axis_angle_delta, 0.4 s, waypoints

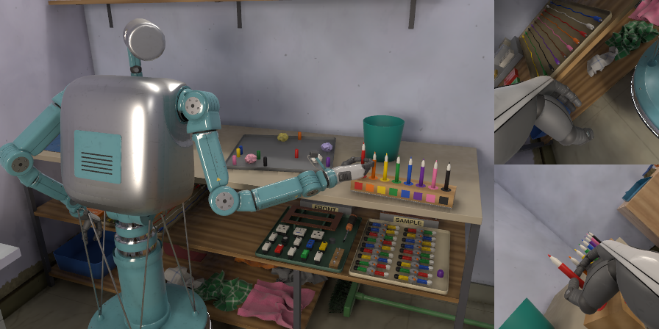R 353 -715 866, 96 -25 10, -26 -96 8, 0, tips 19 36 106, 19 56 107, 7 45 62. L 111 323 478, -26 0 -97, -97 0 26, 46, tips 15 -16 124, 21 -77 125, 4 -77 125. Base. Camera -1123 -945 1456, 84 38 -38, 40 -92 -4

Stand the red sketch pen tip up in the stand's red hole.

right position: 0.0 0.0 -1.6; gripper: 0.0; thumb: 0.0 0.9 -0.4; index: 0.2 -1.0 -0.7; middle: 0.0 0.0 0.0
left position: 0.0 0.0 0.0; gripper: 4.6; thumb: 0.0 0.0 0.0; index: 0.0 0.0 0.0; middle: 0.0 0.0 0.0
base: 0.0 0.0 0.0
